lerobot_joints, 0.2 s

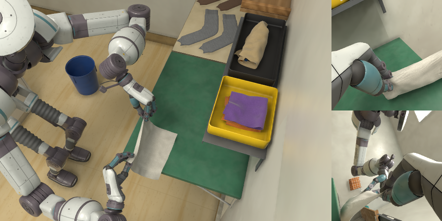R joints 57 20 3 96 132 -91 -108, 666 -150 908, 27 96 -11, -66 27 70, 0, tips 19 52 153, 32 63 155, 6 65 154. L joints 111 47 -71 134 43 -87 83, 661 48 924, 17 -18 -97, -98 1 -18, 0, tips 23 -49 154, 34 -64 155, 7 -58 154. Torso joints 288. Base. Camera 962 -535 1918, -19 53 -83, 95 32 -1
{"right_j1.pos": 56.9, "right_j2.pos": 20.0, "right_j3.pos": 3.2, "right_j4.pos": 96.3, "right_j5.pos": 132.4, "right_j6.pos": -90.8, "right_j7.pos": -107.6, "right_grip.pos": 0, "right_thumb_x.pos": 19.1, "right_thumb_y.pos": 52.2, "right_thumb_z.pos": 153.1, "right_index_x.pos": 31.6, "right_index_y.pos": 63.4, "right_index_z.pos": 154.9, "right_middle_x.pos": 6.1, "right_middle_y.pos": 64.8, "right_middle_z.pos": 154.2, "left_j1.pos": 111.0, "left_j2.pos": 46.8, "left_j3.pos": -70.7, "left_j4.pos": 134.2, "left_j5.pos": 42.9, "left_j6.pos": -86.9, "left_j7.pos": 83.1, "left_grip.pos": 0, "left_thumb_x.pos": 22.9, "left_thumb_y.pos": -49.2, "left_thumb_z.pos": 154.2, "left_index_x.pos": 34.0, "left_index_y.pos": -63.9, "left_index_z.pos": 155.5, "left_middle_x.pos": 6.6, "left_middle_y.pos": -58.5, "left_middle_z.pos": 153.6, "t1.pos": 288.3, "forward.pos": 0.0, "left.pos": 0.0, "turn_left.pos": 0.0}

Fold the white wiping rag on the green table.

{"right_j1.pos": 57.3, "right_j2.pos": 20.0, "right_j3.pos": 2.8, "right_j4.pos": 95.4, "right_j5.pos": 132.4, "right_j6.pos": -90.5, "right_j7.pos": -106.6, "right_grip.pos": 0, "right_thumb_x.pos": 24.4, "right_thumb_y.pos": 79.2, "right_thumb_z.pos": 141.8, "right_index_x.pos": 28.8, "right_index_y.pos": 45.6, "right_index_z.pos": 146.5, "right_middle_x.pos": 6.7, "right_middle_y.pos": 56.9, "right_middle_z.pos": 150.4, "left_j1.pos": 111.1, "left_j2.pos": 46.5, "left_j3.pos": -70.5, "left_j4.pos": 132.7, "left_j5.pos": 44.2, "left_j6.pos": -86.7, "left_j7.pos": 82.2, "left_grip.pos": 0, "left_thumb_x.pos": 24.0, "left_thumb_y.pos": -78.2, "left_thumb_z.pos": 142.3, "left_index_x.pos": 28.1, "left_index_y.pos": -42.5, "left_index_z.pos": 146.5, "left_middle_x.pos": 7.0, "left_middle_y.pos": -51.8, "left_middle_z.pos": 150.1, "t1.pos": 288.4, "forward.pos": -0.1, "left.pos": 0.0, "turn_left.pos": 0.0}
